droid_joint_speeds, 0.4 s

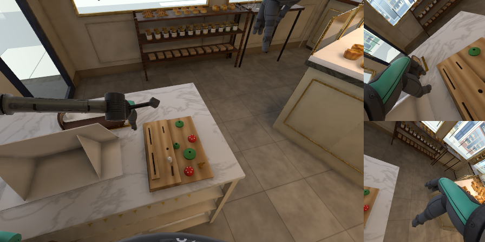R joints 94 38 -71 85 -115 85 -136, 588 -154 441, 0 0 -100, 100 0 0, 96, tips 15 -12 123, 21 106 124, 4 106 125, -13 107 122, -28 104 102. L joints 88 58 -114 113 34 -65 98, 484 244 146, 5 1 -100, -93 -37 -6, 18, tips 15 -23 124, 15 -70 125, 7 -44 74, -10 -40 66, -21 -39 60. Torso joints 425. Base. Camera 81 9 624, 67 8 -74, 12 -99 0

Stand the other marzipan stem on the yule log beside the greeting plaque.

[-0.01, 0.01, -0.01, 0.01, -0.01, -0.01, 0.01, 0.00, 0.000, 0.000, 0.000, 0.000, 0.000, 0.000, 0.000, 0.000, 0.000, 0.000, 0.000, 0.000, 0.000, 0.000, 0.000, -0.19, -0.49, 0.01, 0.15, -0.14, -0.46, 0.50, 0.81, 0.000, 0.000, 0.000, 0.000, 0.000, 0.000, 0.000, 0.000, 0.000, 0.000, 0.000, 0.000, 0.000, 0.000, 0.000, 0.007, 0.000, 0.000, 0.000]
